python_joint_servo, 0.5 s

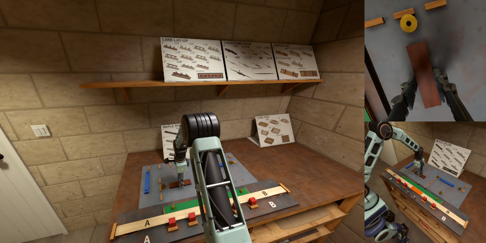R joints 0 42 0 94 -1 44 90, 565 -6 32, 1 -1 -100, 100 0 1, 37. Torso joints 418. Base. Camera 10 114 691, 90 -21 -39, -23 -97 0
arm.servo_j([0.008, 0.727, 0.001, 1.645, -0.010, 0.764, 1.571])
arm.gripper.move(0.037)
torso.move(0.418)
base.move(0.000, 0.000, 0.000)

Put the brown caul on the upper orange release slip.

arm.servo_j([0.007, 0.680, -0.002, 1.645, -0.007, 0.810, 1.567])
arm.gripper.move(0.026)
